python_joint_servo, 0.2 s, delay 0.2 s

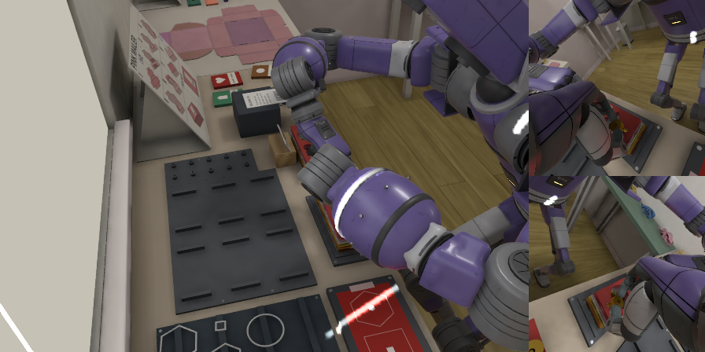R joints 121 48 -72 115 118 -76 -56, 420 -64 67, 11 6 -99, -50 86 0, 7, tips 19 31 106, 18 62 108, 7 44 66, -10 42 59. L joints 135 44 -90 108 129 -75 -59, 420 63 68, -2 2 -100, 51 86 1, 7, tips 18 -32 106, 18 -62 108, 6 -46 63, -10 -42 56. Torso joints 247. Base. Camera 666 669 717, -12 -77 -63, -98 21 -7
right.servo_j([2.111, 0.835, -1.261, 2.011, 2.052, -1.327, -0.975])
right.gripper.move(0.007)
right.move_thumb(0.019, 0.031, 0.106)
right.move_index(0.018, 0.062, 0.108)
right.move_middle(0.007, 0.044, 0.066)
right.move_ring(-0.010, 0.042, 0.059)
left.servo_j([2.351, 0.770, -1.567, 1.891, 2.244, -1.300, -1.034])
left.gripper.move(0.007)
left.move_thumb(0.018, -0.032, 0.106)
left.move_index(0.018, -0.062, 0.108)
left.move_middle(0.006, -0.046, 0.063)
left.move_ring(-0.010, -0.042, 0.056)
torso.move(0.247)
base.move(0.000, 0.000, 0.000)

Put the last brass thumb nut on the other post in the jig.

right.servo_j([2.084, 0.844, -1.269, 2.024, 2.030, -1.311, -0.986])
right.gripper.move(0.003)
right.move_thumb(0.018, 0.033, 0.105)
right.move_index(0.018, 0.059, 0.106)
right.move_middle(0.007, 0.044, 0.065)
left.servo_j([2.335, 0.747, -1.588, 1.871, 2.241, -1.326, -1.017])
left.gripper.move(0.000)
left.move_thumb(0.018, -0.037, 0.104)
left.move_index(0.019, -0.056, 0.105)
left.move_ring(-0.010, -0.043, 0.056)
